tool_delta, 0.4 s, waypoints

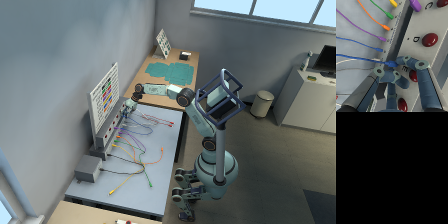R -230 1074 1305, -48 84 -25, -86 -40 31, 29, tips 0 27 105, 18 9 145, -19 9 146. Base. Camera 1236, 6 61 79, 100 -10 0

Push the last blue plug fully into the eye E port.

R500499498500500500498t500500502i499500501m502500501
